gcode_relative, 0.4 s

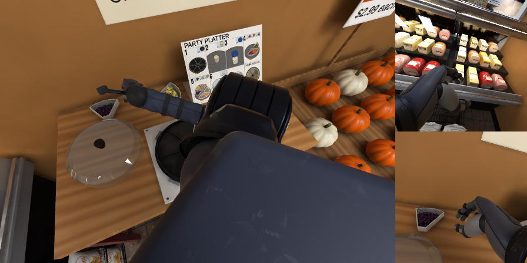R 557 -409 997, 50 5 -86, 48 -84 23, 12, tips 15 33 125, 24 60 125, 6 61 125, -10 40 66, -22 39 60. L 498 372 1046, 70 -32 -64, -42 -91 0, 52, tips 15 -13 124, 24 -80 125, 6 -80 125, -10 -40 66, -22 -39 60. Base. Head -68 58. Camera 77 -63 1530, 20 -49 -85, -92 -38 0

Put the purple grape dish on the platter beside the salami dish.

T1 G91 G1 X47.7 Y42.7 Z11.5 A-10.8 B-0.4 C9.6 S12.1
T2 G91 G1 X0.0 Y0.0 Z0.0 A0.0 B0.0 C0.0 S52.1
